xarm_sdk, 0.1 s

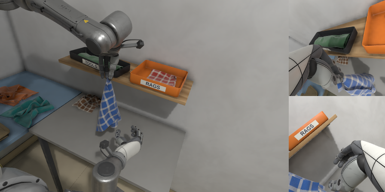R 496 -159 236, 74 62 -26, 65 -76 0, 44, tips 14 21 134, 25 81 135, 7 81 135, -12 81 131. L 570 -29 423, -9 0 -100, -71 -71 6, 0, tips 17 -43 134, 24 -51 135, 7 -54 135, -12 -52 131. Base. Camera 62 -352 752, 78 25 -57, 38 -91 13
right.set_servo_cartesian([496.4, -159.1, 235.6, 179.4, -74.7, 40.9])
right.set_gripper_position(360)
right.move_thumb(13.7, 20.8, 134.1)
right.move_index(24.5, 81.0, 135.1)
right.move_middle(6.6, 80.9, 135.1)
right.move_ring(-11.5, 81.3, 130.9)
left.set_servo_cartesian([569.7, -29.0, 423.0, 176.5, 3.7, -45.2])
left.set_gripper_position(0)
left.move_thumb(17.3, -43.0, 134.3)
left.move_index(23.9, -51.1, 134.7)
left.move_middle(7.1, -54.0, 135.3)
left.move_ring(-11.6, -51.8, 131.5)
base.move(0.0, 0.0, 0.0)

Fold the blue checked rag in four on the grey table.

right.set_gripper_position(362)
right.move_thumb(13.3, 20.6, 134.1)
left.set_servo_cartesian([569.6, -29.0, 423.1, 176.5, 3.7, -45.2])
left.set_gripper_position(5)
left.move_thumb(19.3, -64.0, 125.2)
left.move_index(21.3, -39.5, 129.9)
left.move_middle(6.3, -47.7, 132.0)
left.move_ring(-11.6, -52.3, 131.4)
